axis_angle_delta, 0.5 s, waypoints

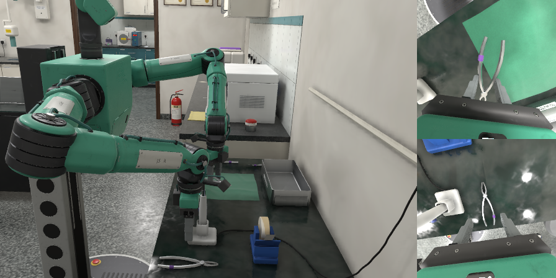R 427 -381 880, -1 0 -100, 2 -100 0, 65. L 487 8 852, 0 0 -100, 60 80 -1, 37. Base. Camera 495 -1203 1421, -3 95 -32, 100 4 3

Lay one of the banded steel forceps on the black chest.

right position: 0.0 0.0 0.0
left position: 4.3 12.0 -1.7; rotation: 0.00 0.00 -1.00 47.6; gripper: 0.0
base: 0.0 0.0 0.0
